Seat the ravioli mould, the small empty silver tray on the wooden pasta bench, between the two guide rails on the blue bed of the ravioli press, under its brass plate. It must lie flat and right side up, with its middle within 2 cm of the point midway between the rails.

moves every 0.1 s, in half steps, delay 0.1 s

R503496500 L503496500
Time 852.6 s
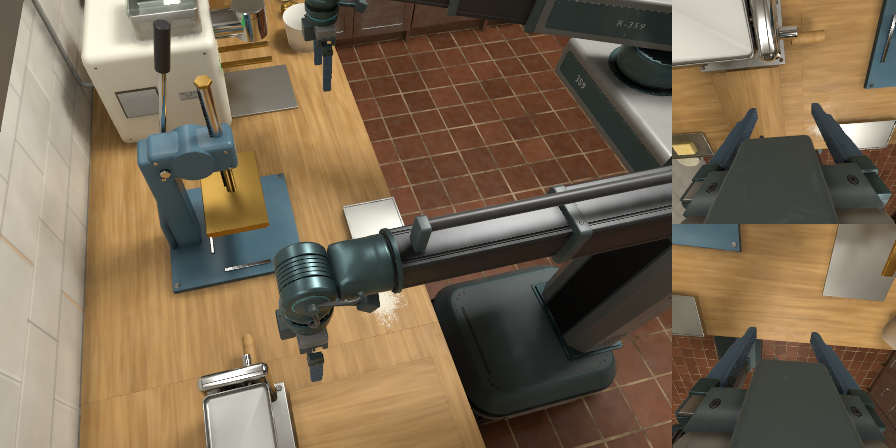C557 R496684469500600500476500597080e522621465 L495684311501600500476500597080e520621317

R504496495500500503500 L507496502500500503500
R506496488499500506500 L513496510499500506500
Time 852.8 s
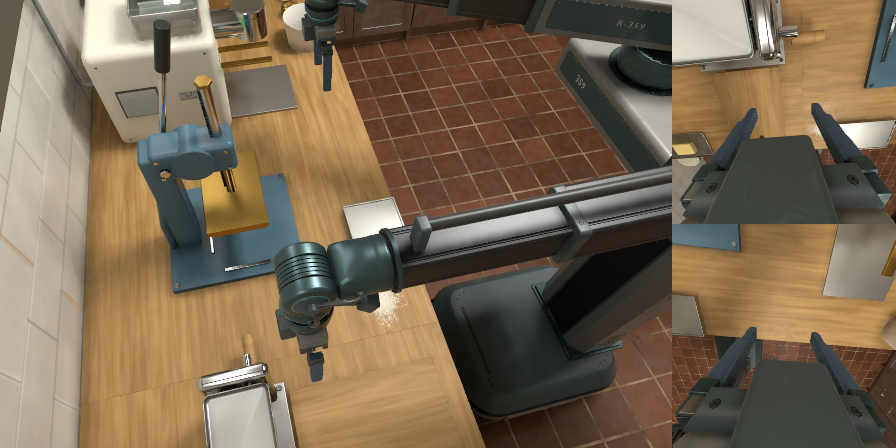C557 R497684469500600500476500597080e522621465 L495684311500600500476500597080e520621317

R512496476497500510500 L525496519498500511500
R516494465494500515500 L536494528497500515500
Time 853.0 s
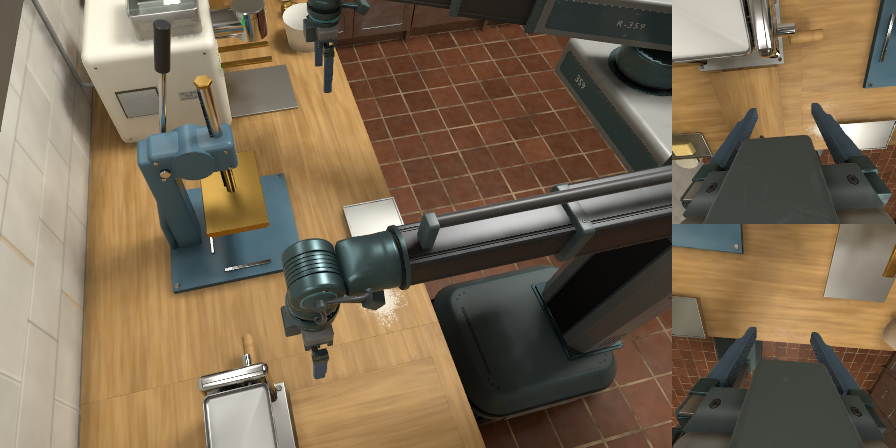C557 R497684468497600499476500597080e524621464 L497684313498600500476500597080e523621318

R520492460493500518500 L543492533496500518500
R520490457495500519500 L542490536497500520500
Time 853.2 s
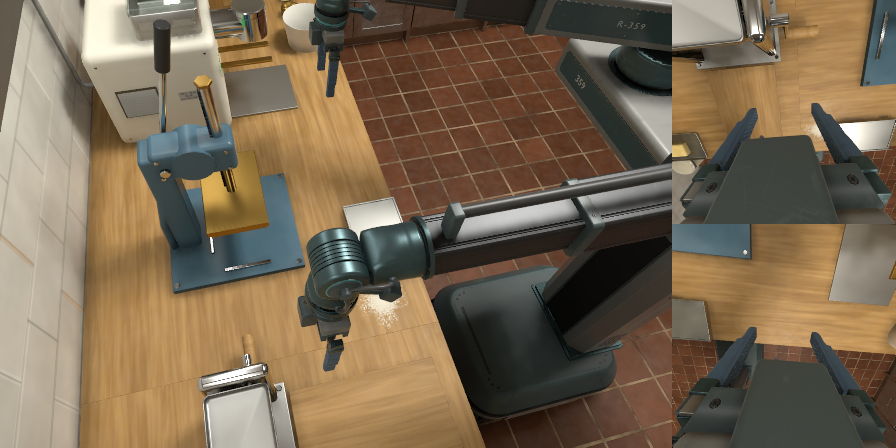C557 R499684463491600497476501597080e529621462 L501684316491600498476500597080e530621322

R519490455495500519500 L542490536497500520500
R519488455495500519500 L542488536496500518500
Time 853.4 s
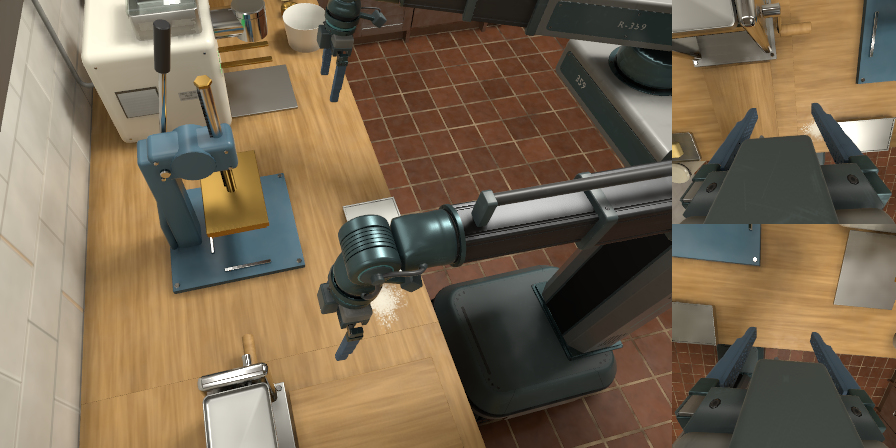C557 R501683459484599495476501597080e535621459 L506683320484599497476499597080e539621326

R519488458495500519500 L544488534496500518500
R520486457495500519500 L545486536496500521500
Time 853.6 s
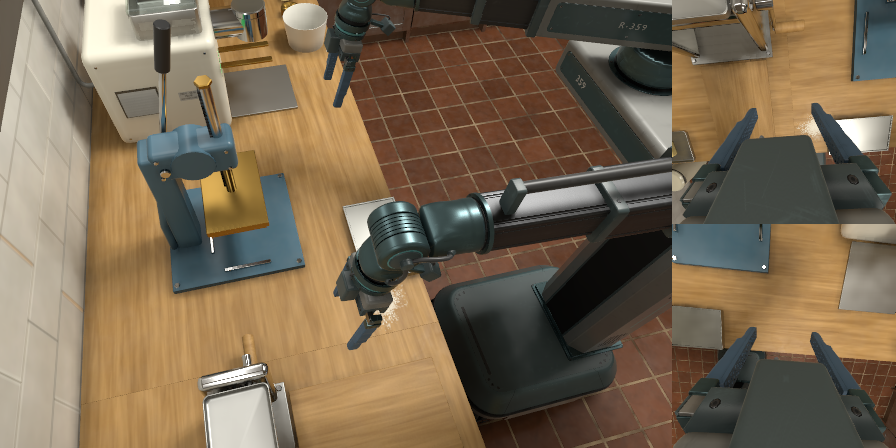C557 R502682455478597494476501597080e541621456 L509682323479598496476499597080e548621330

R520484457495498519500 L545484536496502521500
R521482459493498518500 L545482536496502518500
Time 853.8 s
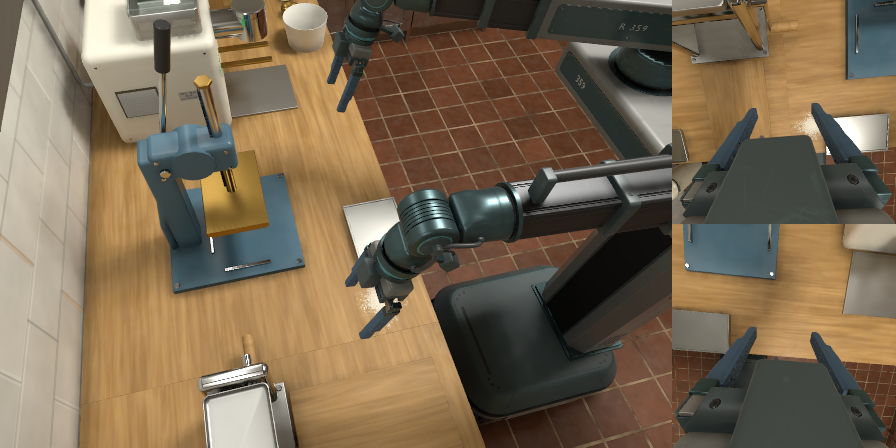C557 R505681449470595491475501597080e548621453 L515681328469595494477498597080e558621335

R521480459493500518500 L545482536496500518500
R521480459495500519500 L545480536497500520500
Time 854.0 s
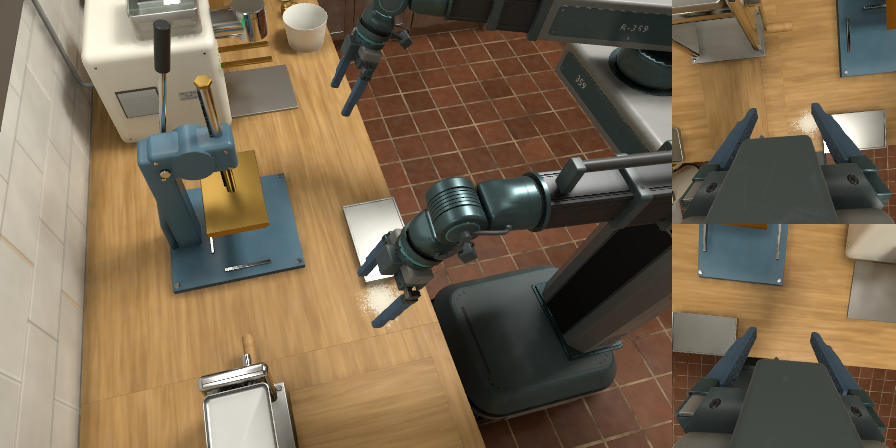C557 R507679444463592489475502597080e554621450 L520679332463593493477498597080e567621339

R523478457495500519500 L547478535497500520500
R524476459495500519500 L548478536497500520500
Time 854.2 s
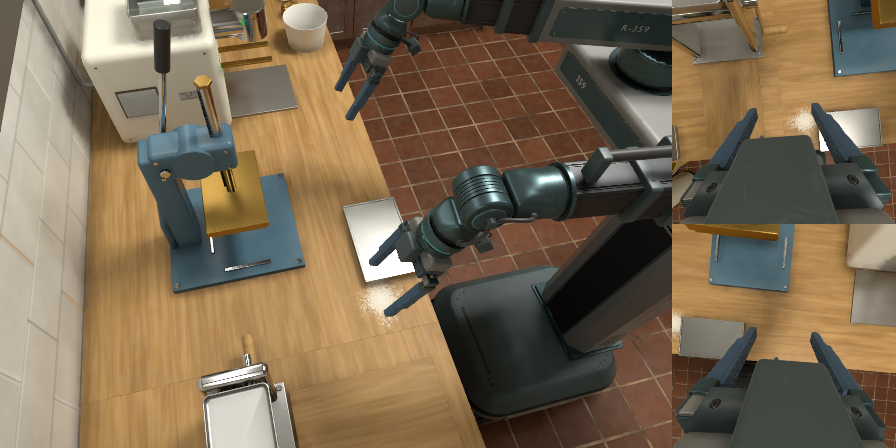C557 R509677440457589487475502597080e560621447 L525677336456589492477498597080e576621343

R524476459493500518500 L547478535496500518500
R522478463495500516500 L544478532496500518500
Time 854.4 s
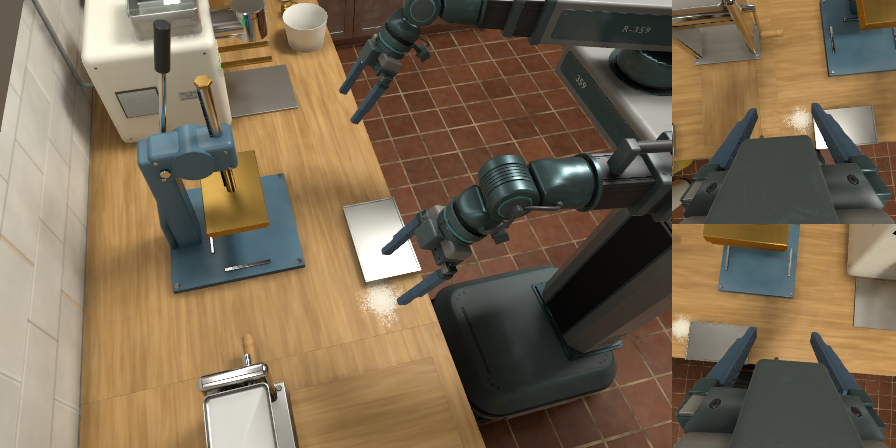C557 R511675435451586485474502597080e567621444 L530675340450586491477497597080e585621347

R518482471495500514500 L535482526498500514500
R513486480496500508500 L523486517499500508500
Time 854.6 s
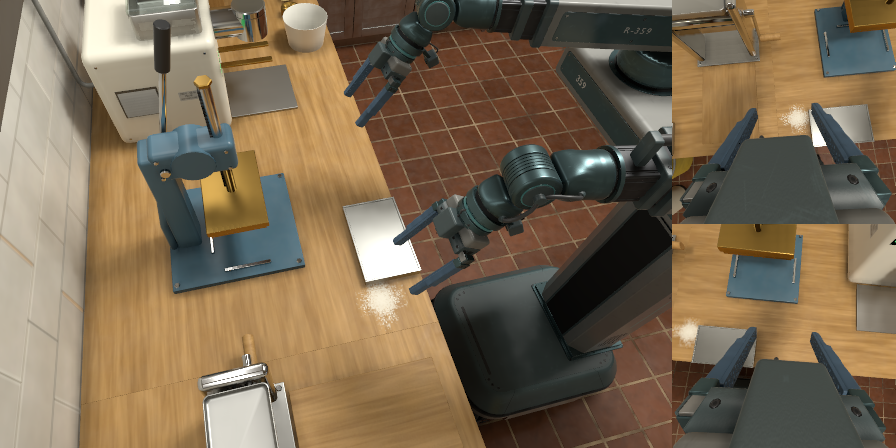C557 R513673431446582484475502597080e572621441 L534673343444582489478497597080e593621351

R506490491498500504500 L512492509
R503494498
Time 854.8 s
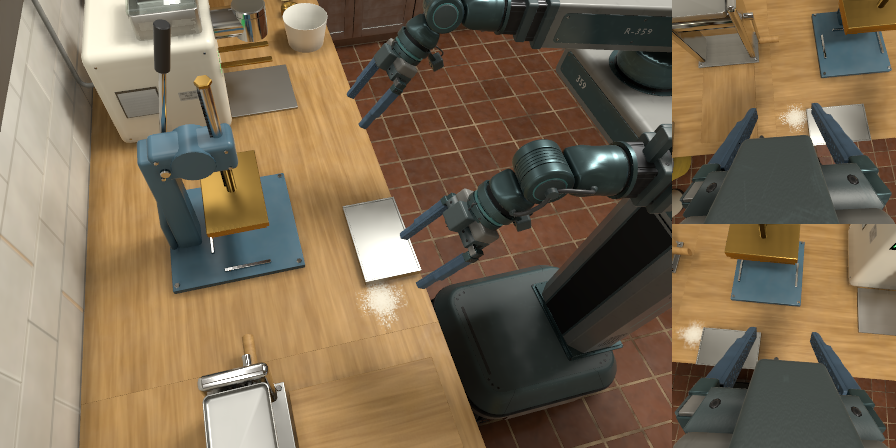C557 R514672429443581483475503597080e575621440 L536672345442581489477497597080e598621352

hold
hold
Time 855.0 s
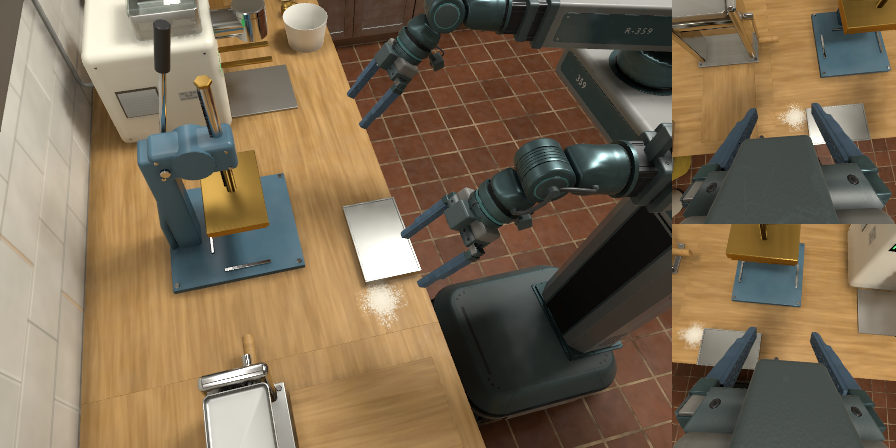C557 R514671429443580483475503597080e576621440 L536672345442581489477497597080e598621353

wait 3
L503496500
hold
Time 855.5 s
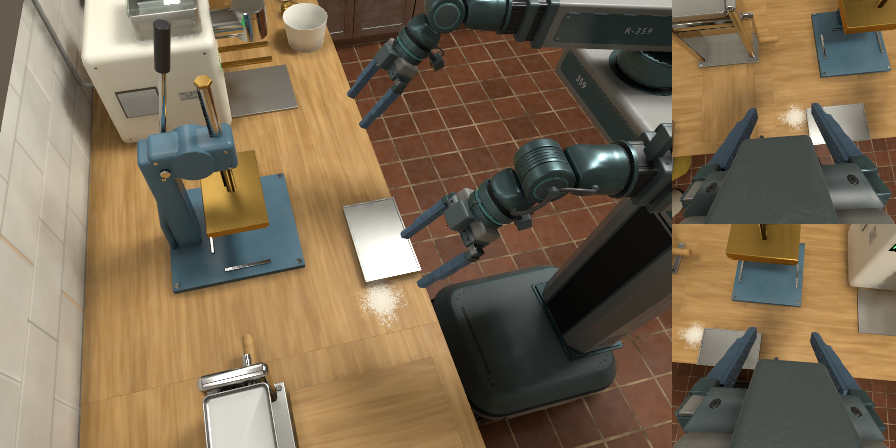C557 R514671429443581483474503597080e576621440 L536672345442581489478497597080e598621353

hold
L503498500
R504500499 L503500500
R504508499e503512500 L503508500e503512500
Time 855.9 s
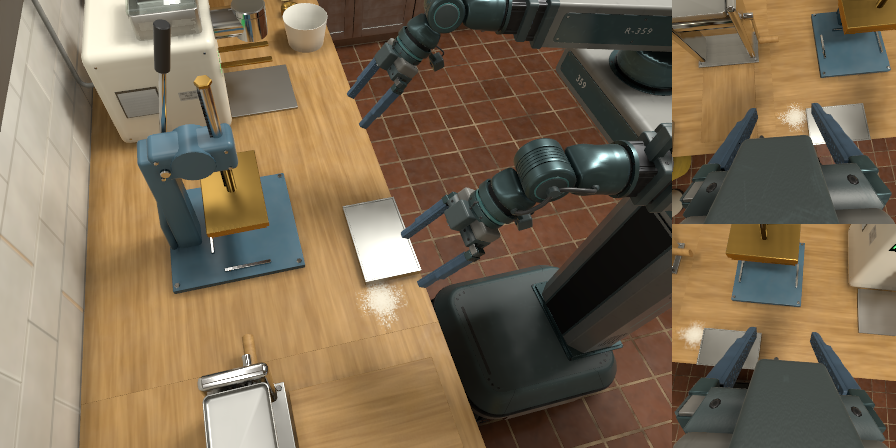C557 R514671429443581483474503597080e576621440 L536672345442581489478497597080e598621353

R502520499e501524502 L503520500e503524500
R500532500e500534500 L502530499e503534500
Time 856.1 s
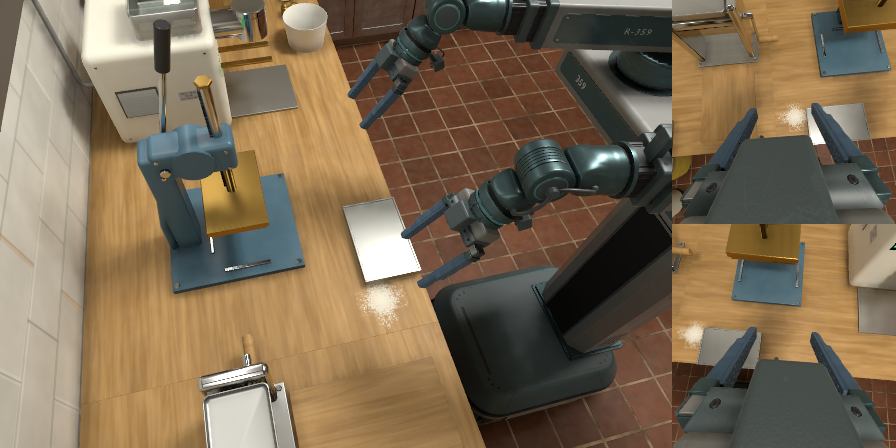C557 R515672429443581483474503597080e576622440 L537672345442581489478497597080e598622353

R500540500e498540501 L502540499e499540498
R503548500e497542500 L503548500e496542498
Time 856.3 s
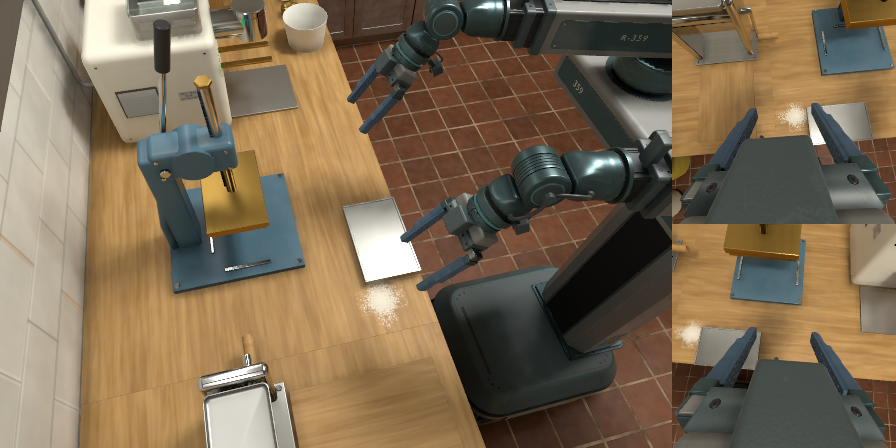C557 R515676429443581483474503597080e576625440 L537676345442581489478497597080e599625353

R503552500e494544499 L503552500e494544499
R502552499e494542499 L502552499500500503500e494542499
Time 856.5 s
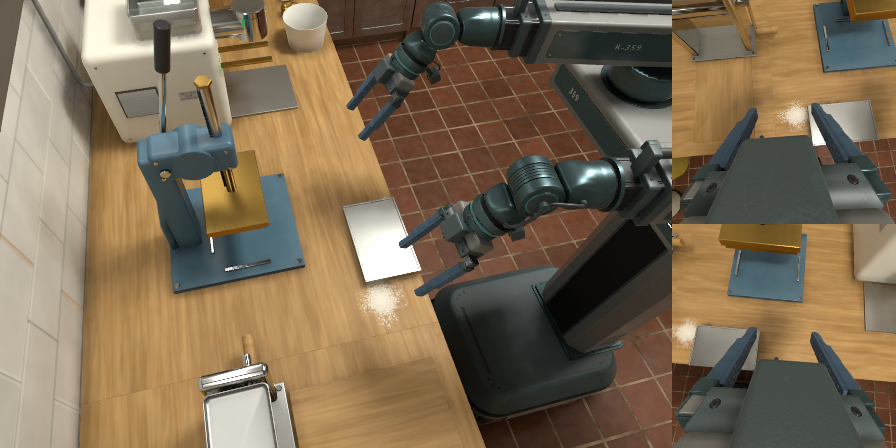C557 R515681429444581483474503597080e576630440 L537681345443581489478497597080e598630353

R502548499e500542500 L502548499e499542498
R503548500e500542500 L503548500e500542500
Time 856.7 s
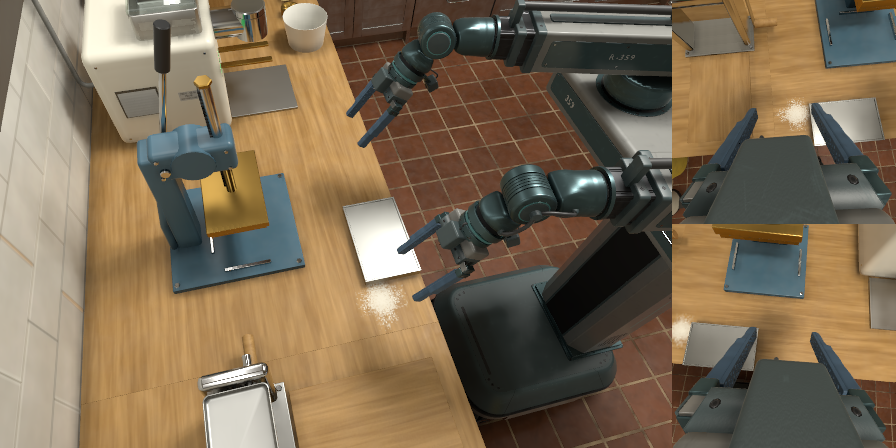C557 R515686429445582483475503597080e575635440 L537687345444582489478497597080e598635352

R503548500e500542500 L503548500e498542501
R503548500e500542500 L501548502e498542501
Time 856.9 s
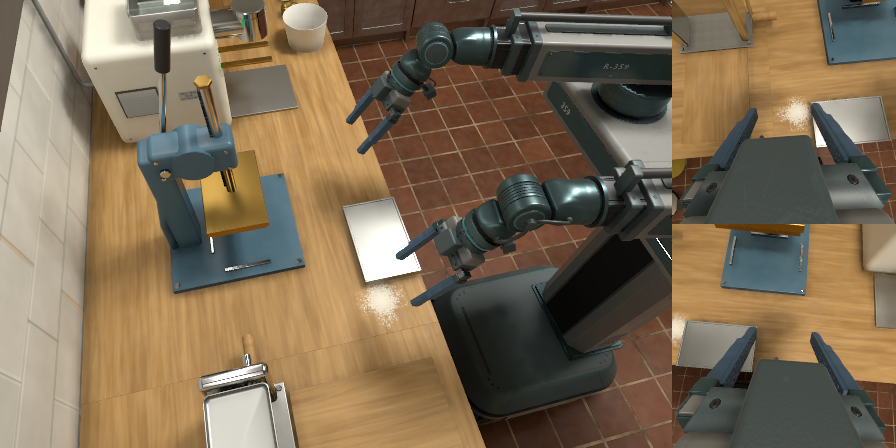C557 R515690429445582483475503597080e575640440 L537690345443582490478497597080e598640352

R503546500e500542500 L500546500e500542500
R502548499e498542501 L502548499e497542500
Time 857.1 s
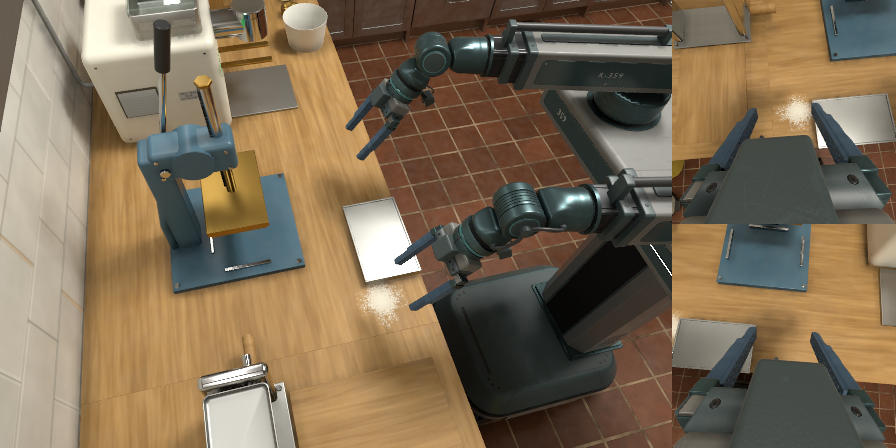C557 R515696429445582483475503597080e575645440 L537697345443582489478497597080e598645353

R502546499e498542501 L503548500e500542500
R500548500e498542501 L503548500e500542500
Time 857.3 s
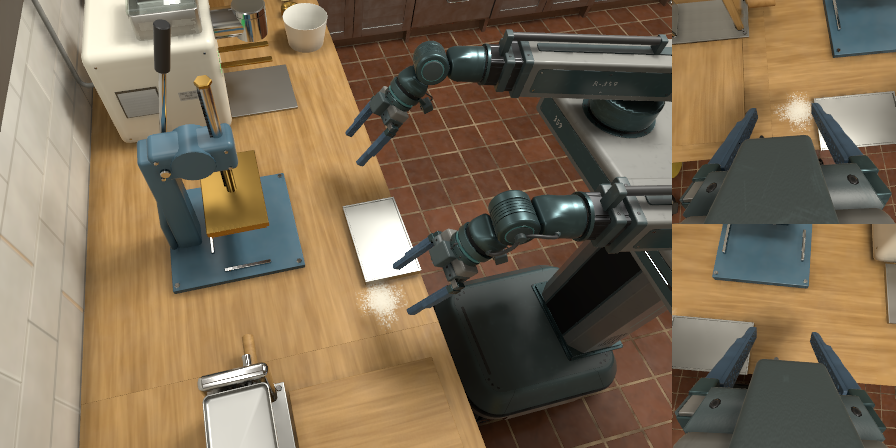C557 R515701429445582483475503597080e575650440 L536702345443582489478497597080e598650353

R501548502e498542501 L502548499e499542498
R503548500e498542501 L502550499e497542500
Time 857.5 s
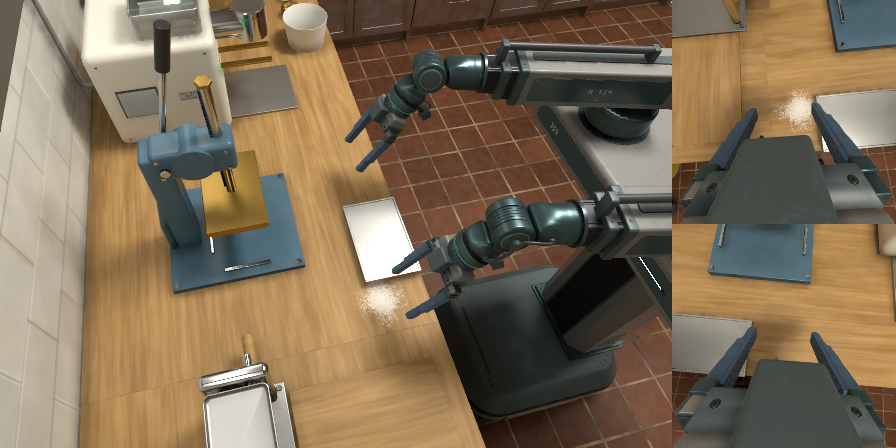C557 R515706429445581483474503597080e575655440 L537707345443582489478497597080e598655353

R503548500e500542500 L503548500e498542501
R502548499e500542500 L503548500e500542500
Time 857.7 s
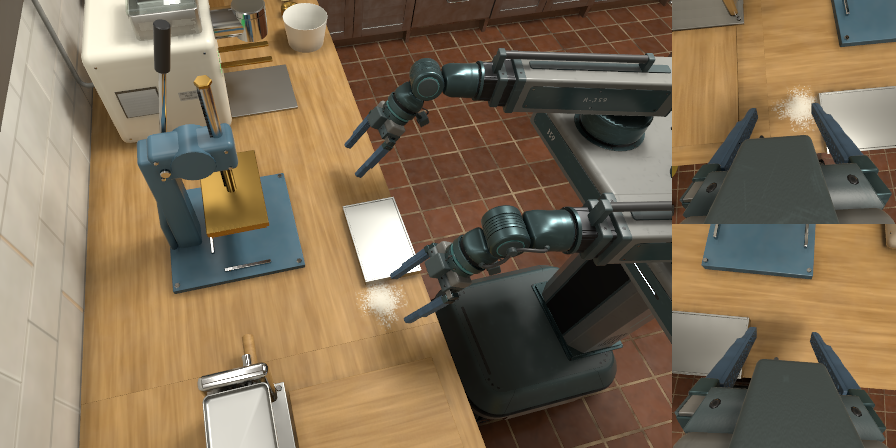C557 R515711429445582483475503597080e575660440 L536712345444582490478497597080e598660352

R502544499e501542502 L502544499e500542500
R502536499e507544502 L500536500e506544501
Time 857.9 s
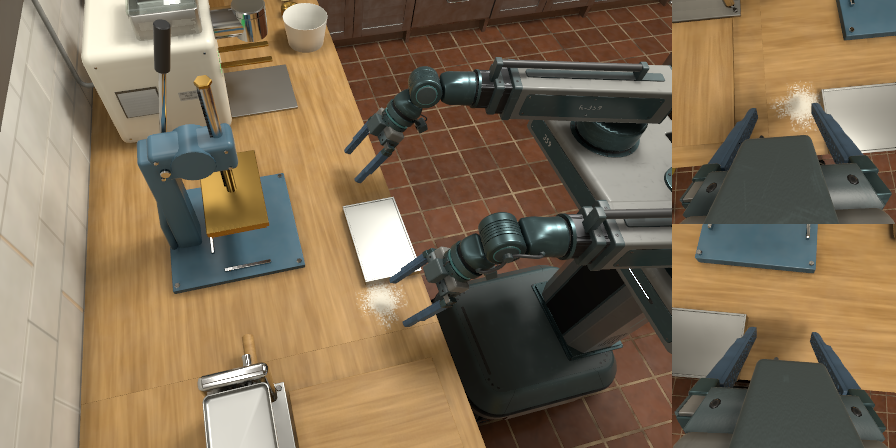C557 R515716429445582483475503597080e575665440 L537717345443582489478497597080e598665353

R503524500e507532502 L501524502e506532501
R501510502e504514502 L503510500e503514500
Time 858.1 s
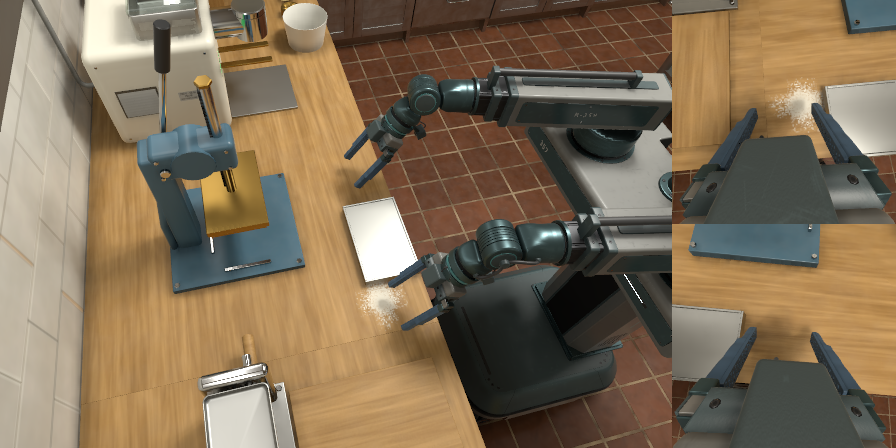C557 R515721429444581483474503597080e576670440 L536721345442581489478497597080e599670353

hold
R502496499
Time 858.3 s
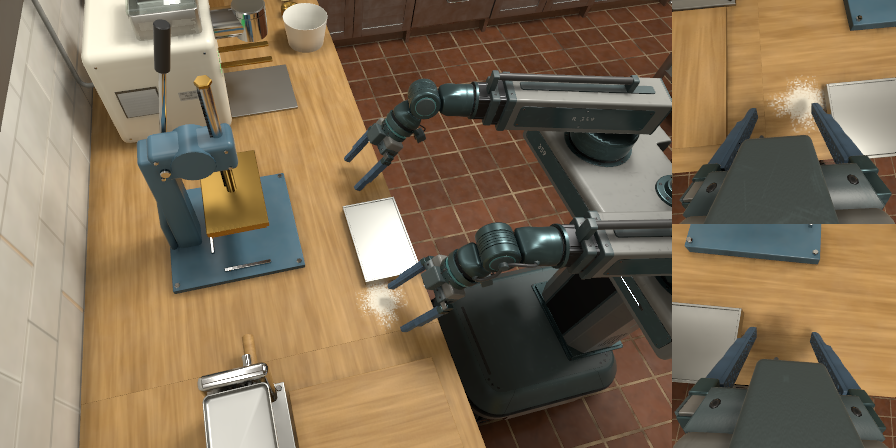C557 R515722429443580483474503597080e576672440 L537723345442581489478497597080e599672353

hold
hold
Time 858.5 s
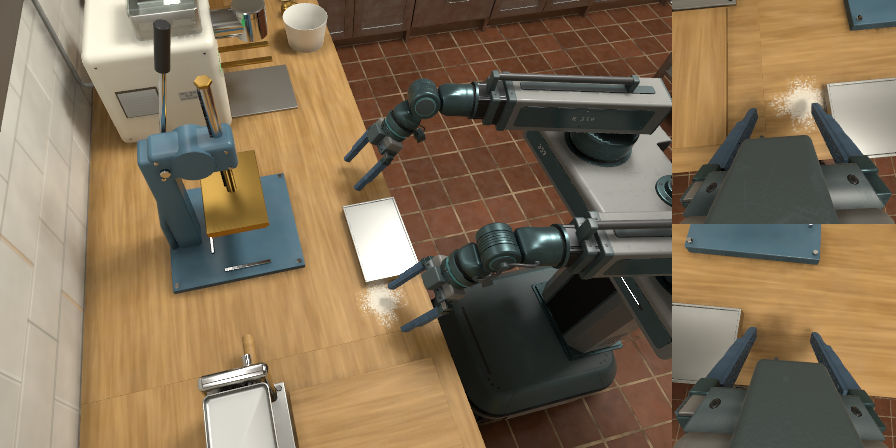C557 R515722429443580483474503597080e576672440 L537723345442581489478497597080e599672353

R504498502 L503500500
R518504501502498496500 L513506508501502494500
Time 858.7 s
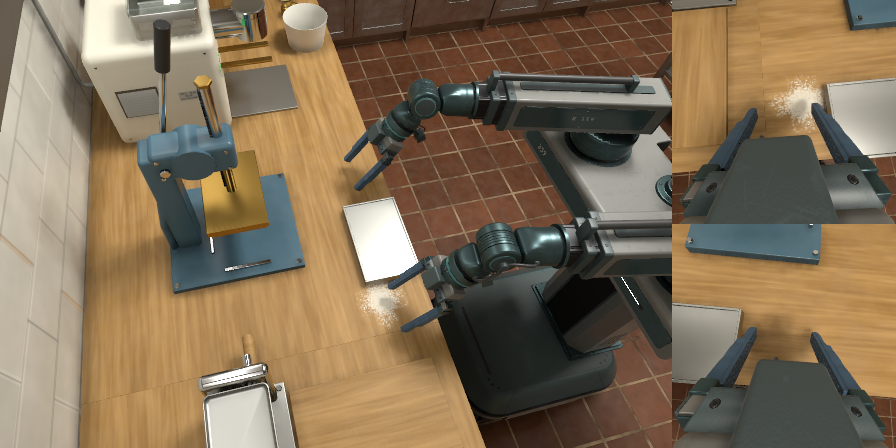C557 R515722429443580483475503597080e576672440 L537723345442581489478497597080e599672353

R530512500504498489500 L521514514503502488500
R525516493503500485500 L516518518504500482500
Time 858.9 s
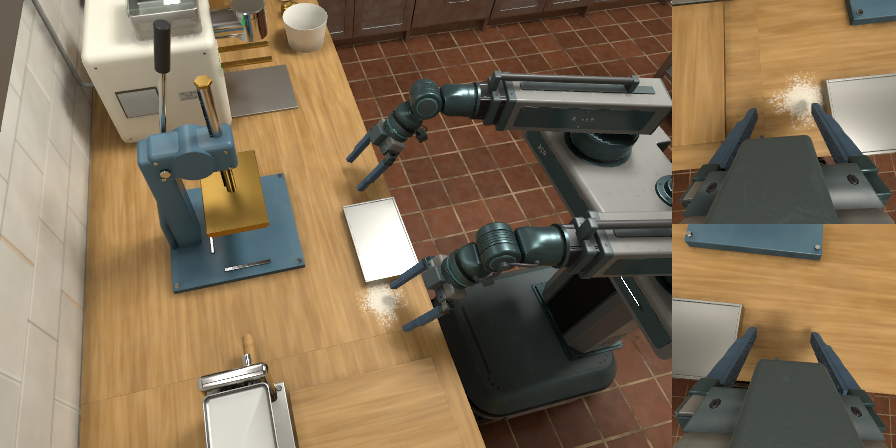C557 R516723429444581483474503597080e577672440 L538723346443582490478497598080e599672353

R515516486504500482500 L506518521504500482500
R510512480503500485500 L499512521503500485500
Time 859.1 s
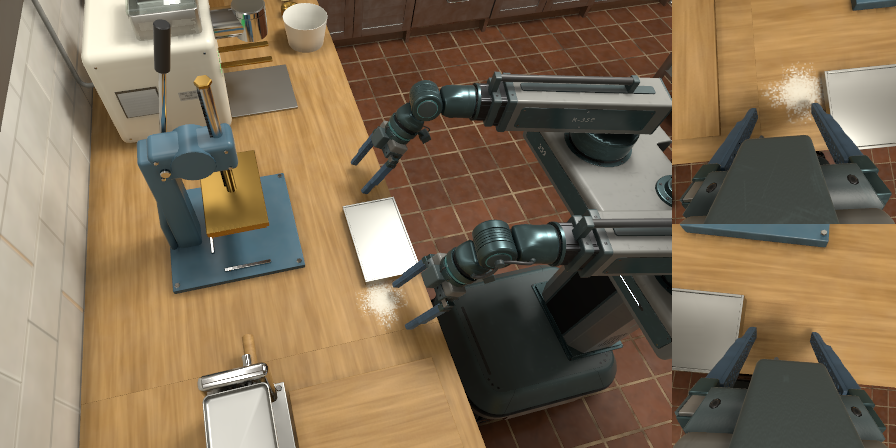C557 R519726428450585484474503597080e577672439 L540726348450586491478497597080e598672354

R509508478503500490500 L497508522503500490500
R509502476 L497502525
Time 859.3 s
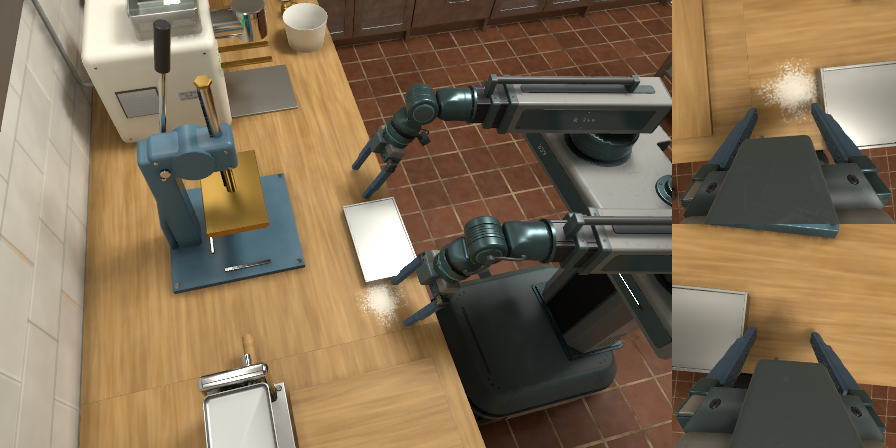C557 R520727426455588485474503597080e575672437 L539727351454589492478497597080e594672355

R506498475 L495498524
R505496481498500501500 L496496518501500502500
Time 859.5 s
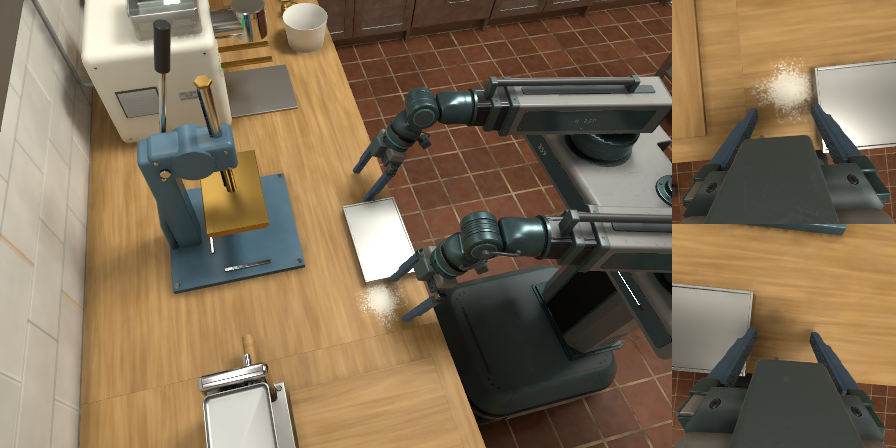C557 R521727424456588486474503597079e574672435 L539728352455589492478498597079e593672357

R504494482495498504500 L495494516504502505500
R501488482492496509500 L494488515504504512500
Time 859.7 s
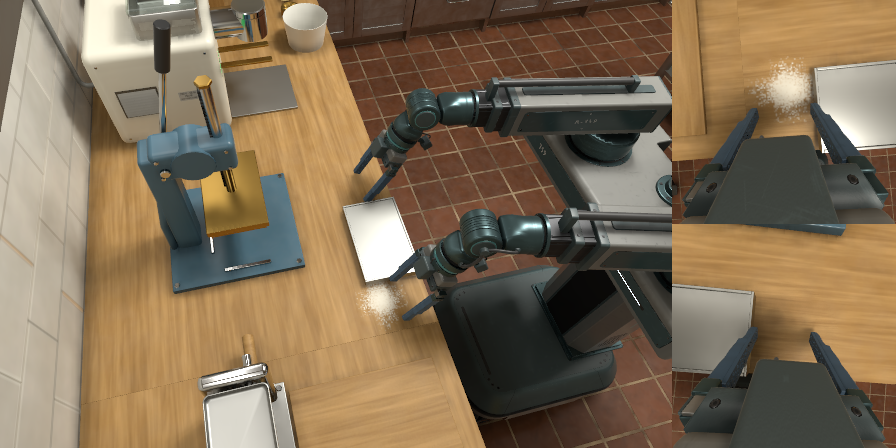C557 R521727424455588487475501597077e574672434 L539728353455589490477499597077e592672358

R498478481487494515500 L489478516505506519500
R489470478482494519500 L480470513507508525500
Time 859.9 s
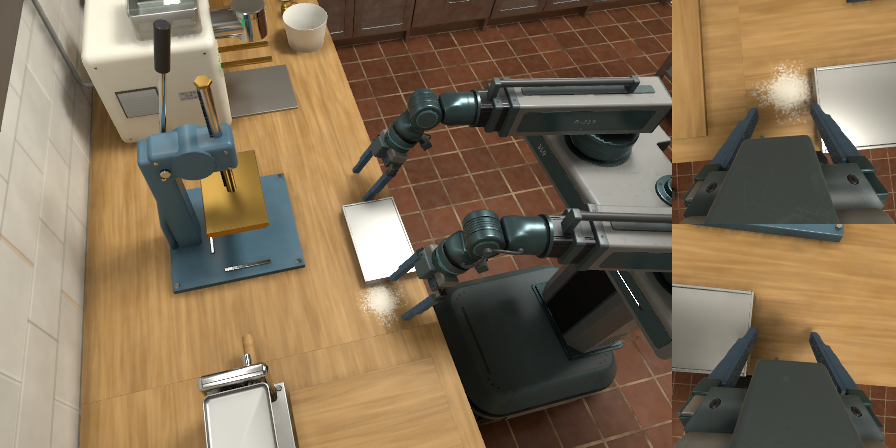C557 R520726424451586486474502597078e576672434 L538726352451587490478498597077e594672358

R479466476480492520500 L469466509506508528500
R478468474483492518500 L468468507507506525500
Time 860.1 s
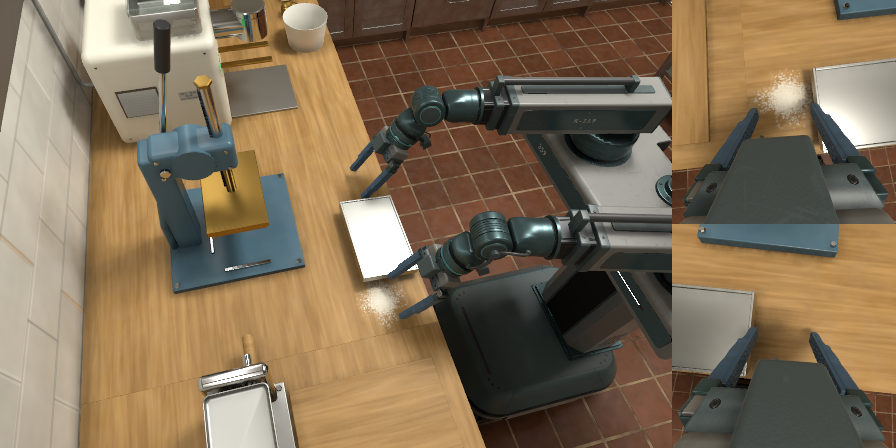C557 R518723423445581481472504596077e578672436 L536723352444582492480496598077e597672357

R485474477485494514500 L474472509507506520500
R494482482 L485480514
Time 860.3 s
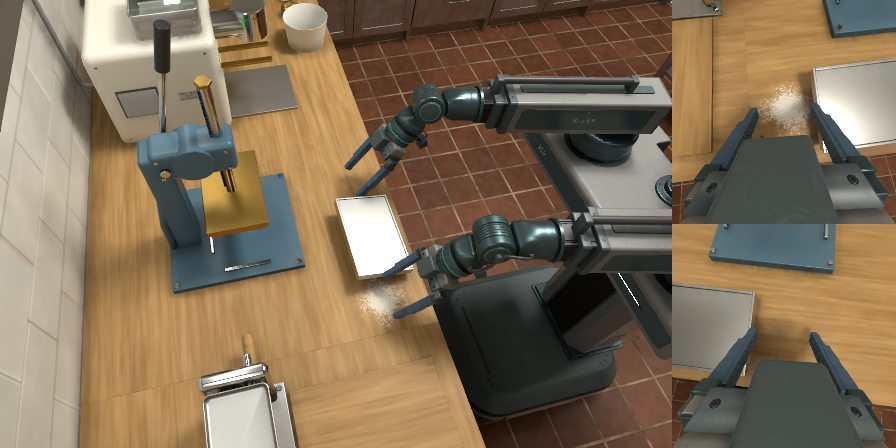C557 R515720422440577477470506595077e578672437 L533721351437578493482494598077e598672356

R502490483 L492490516505504506500
hold
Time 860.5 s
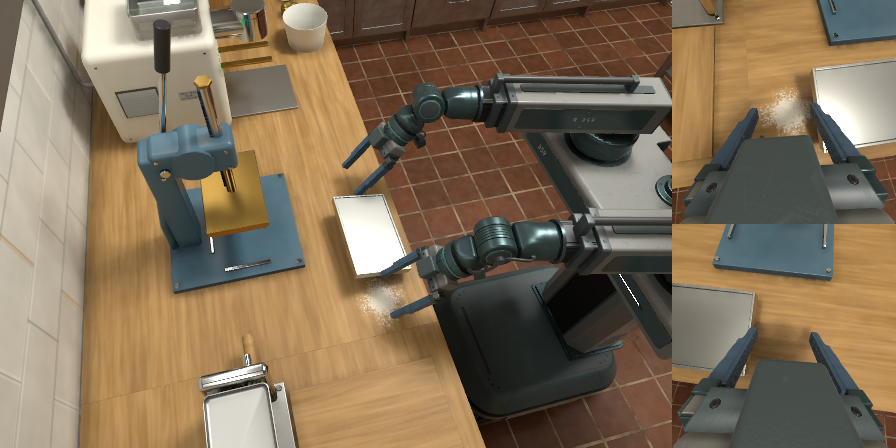C557 R514719422439575476470506595078e578672438 L532720351436576494482493598077e598672355

R508496484494496499500
hold
hold
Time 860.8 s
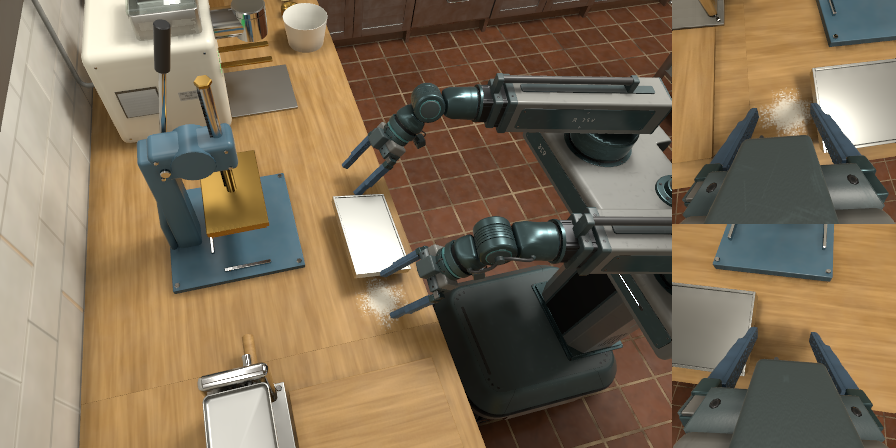C557 R514719422439575475469506595078e578672438 L532720351435576493482493598077e598672355

R493496490 L486494521
R479496499 L471494527
R460496507 L449496536
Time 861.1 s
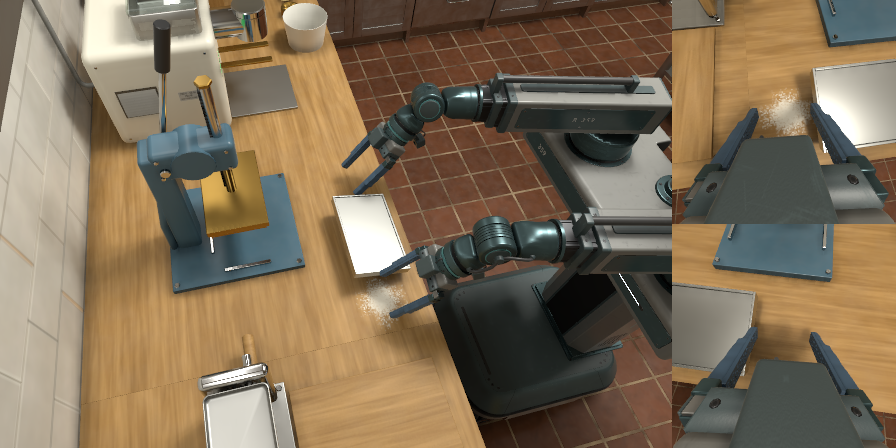C557 R513719423439575475469506595078e577672438 L531720351435576493482493598077e597672355

R444496512 L434496542
R434496515 L424496545
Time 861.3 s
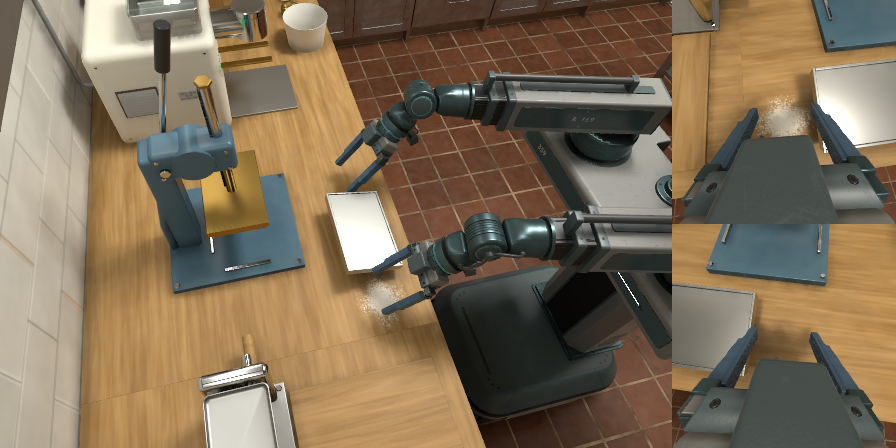C557 R508719425439575475469506595078e572672440 L526720354435576494482493598077e593672357

R432496514 L421494542504506502500
R432494509494498499500 L422494539
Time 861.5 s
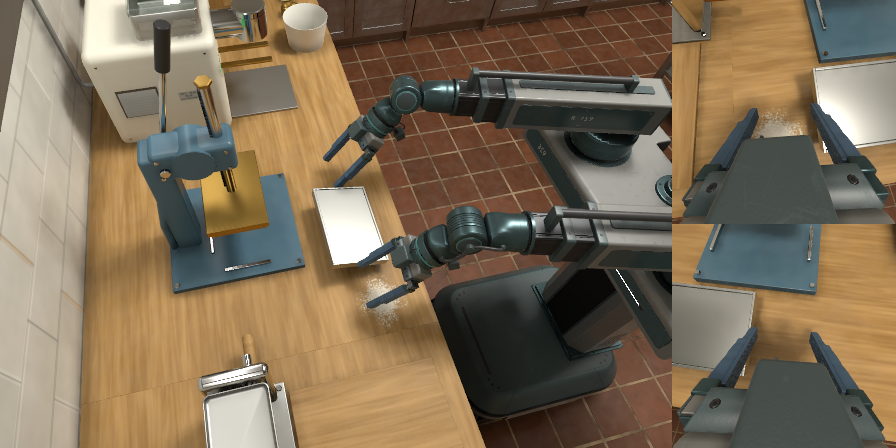C557 R500719428439575475469507595078e564672443 L518720357435576493482493598078e585672360

R430494508 L419494536
R430494503 L419494532
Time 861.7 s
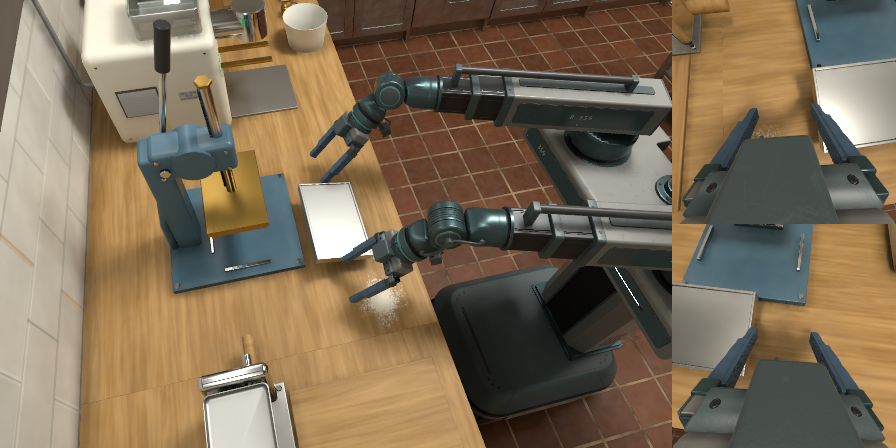C557 R492719431439575475470507595078e556672445 L510720360435576494483494598078e576672362

R429494499 L419494529
R428494495 L420494523
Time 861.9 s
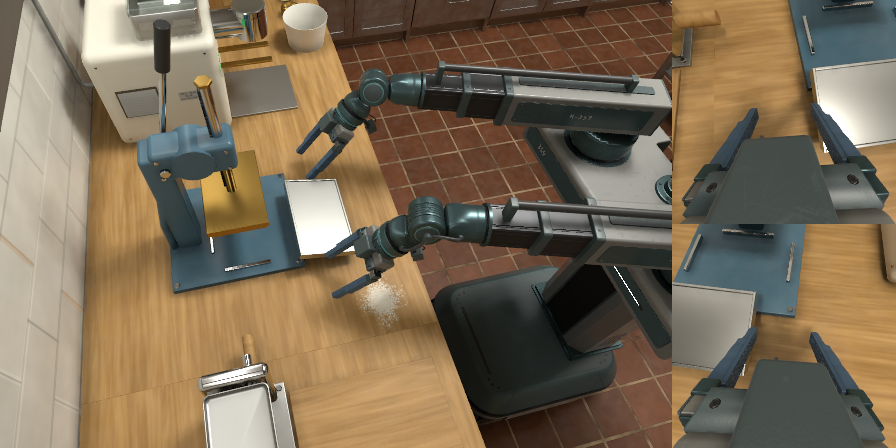C557 R484719433439575475470507595078e548672447 L501720362435576494483494598078e568672363

R427494490494498499500 L419494519
R426494486 L418494515
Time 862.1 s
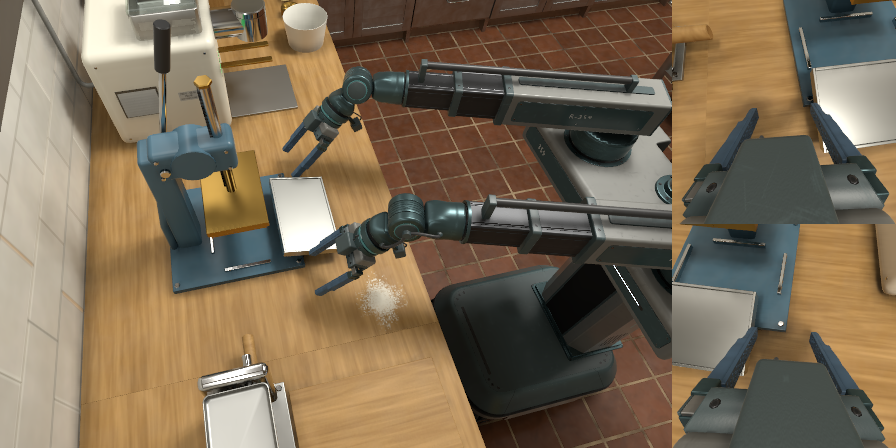C557 R475719434439575475470507595078e540672448 L493720363435576494483493598078e559672364

R425494481 L418494512
R426494479 L419492506
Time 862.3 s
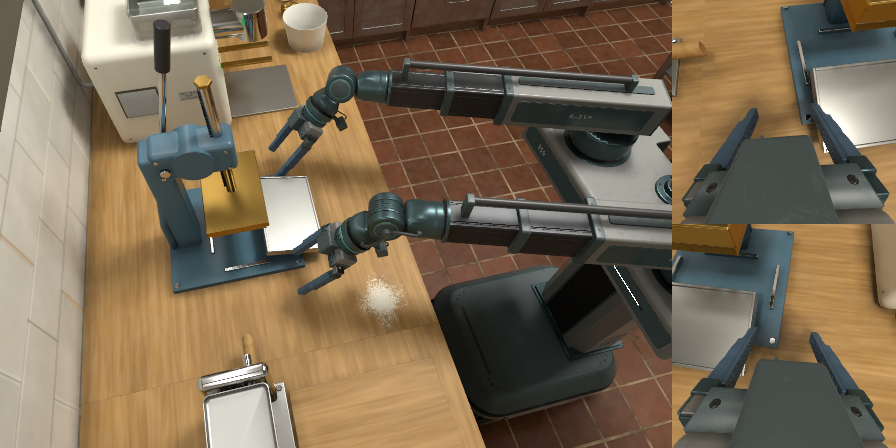C557 R467719435439575475470507595078e531672449 L484720363435576494483493598078e550672365

R428494475 L420492503
R435494471 L428492502
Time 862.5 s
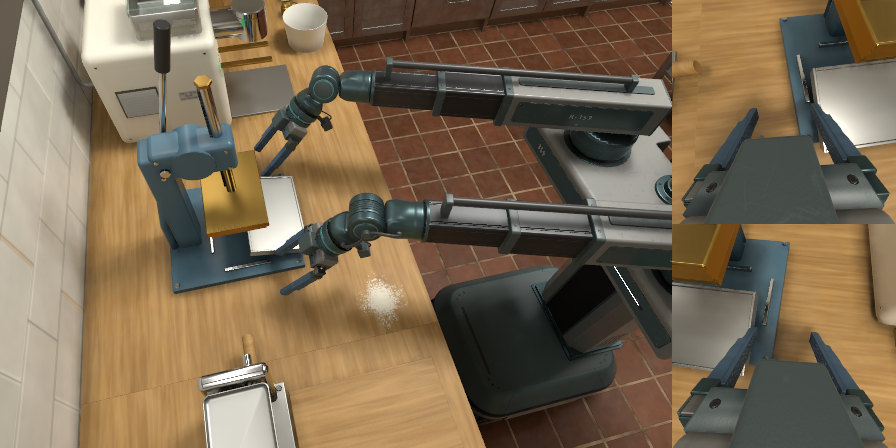C557 R458719434439575475470508595078e522672448 L475720363435576494483493598078e542672364

R447494473 L440494503
R463492475 L456492506
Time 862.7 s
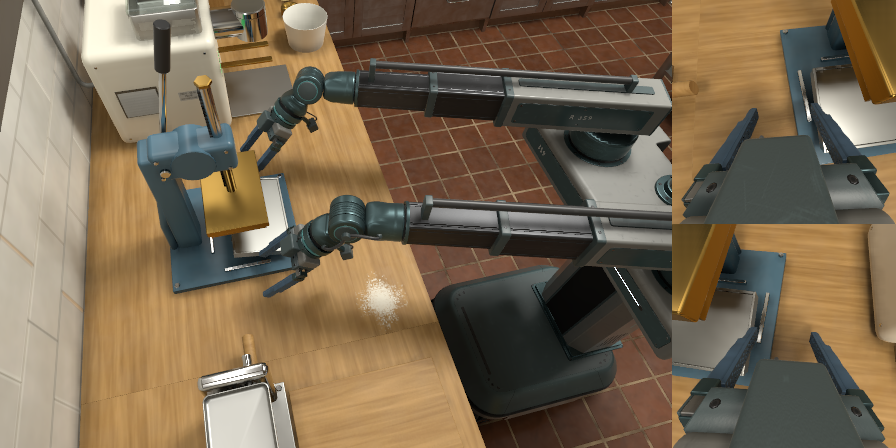C557 R450719433439575475470508595078e514672447 L467720361435576494483493598078e534672363

R479492479 L473492508
L488492511
